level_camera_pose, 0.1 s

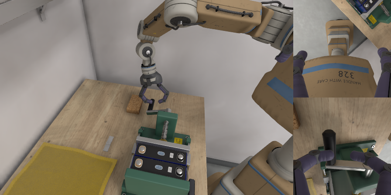R 58 565 575, 22 94 -28, 94 -28 -19, 26, tips 0 -21 130, 0 21 131. L 297 163 237, 0 100 0, -55 0 84, 126, tips 0 75 146, 0 -74 147. Camera 1574, 2 68 74, 100 -3 0
R514641394522594472594472481026t500500500i500500500 L574541309500600500445500584126t500500500i500500500

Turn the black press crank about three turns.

R518650393526592472593468481025t500501500
